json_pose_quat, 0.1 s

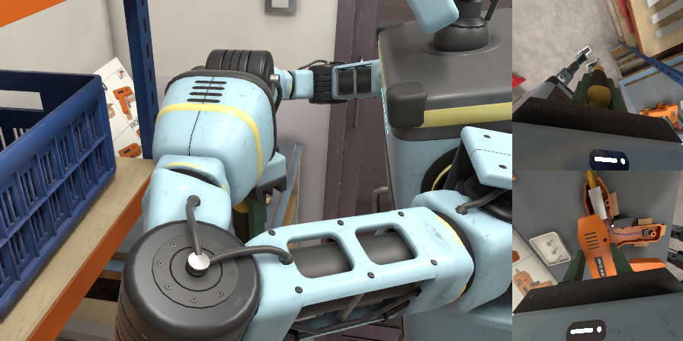R 469 -352 959, -1 0 -100, -99 10 1, 46. L 288 145 1154, -4 1 -100, 72 -70 -3, 29. Base. Camera 185 719 1571, 14 -86 -49, -99 -16 0
{"right": {"position": [0.469, -0.352, 0.959], "rotation": [0.003, 0.670, -0.742, -0.001], "gripper": 0.046}, "left": {"position": [0.288, 0.145, 1.154], "rotation": [0.012, -0.921, -0.389, 0.014], "gripper": 0.029}, "base": [0.000, 0.000, 0.000]}

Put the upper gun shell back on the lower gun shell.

{"right": {"position": [0.450, -0.386, 0.954], "rotation": [0.005, 0.692, -0.722, -0.003], "gripper": 0.041}, "left": {"position": [0.288, 0.146, 1.154], "gripper": 0.000}}
